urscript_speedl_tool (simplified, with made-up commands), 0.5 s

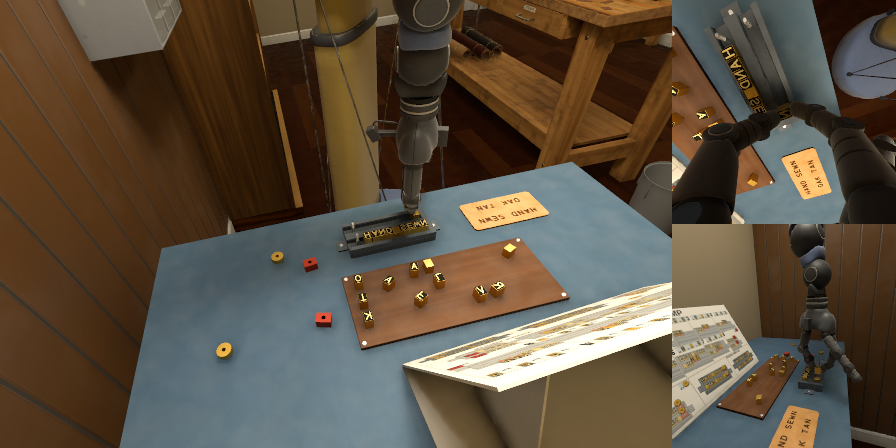R 106 455 551, 0 100 1, 25 -1 97, 64, tips 0 -16 177, 15 16 178, -15 125 156. Base. Camera 528, -7 68 73, 100 10 0

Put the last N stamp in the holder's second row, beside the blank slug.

speedl(in_tool([0.001, -0.001, 0.011, 0.00, 0.00, -0.02]), a=5)
rq_move(172)
set_thumb([0.000, 0.000, 0.000])
set_index([0.000, 0.000, 0.000])
set_middle([0.000, 0.000, 0.000])
set_base([0.000, 0.000, 0.000])
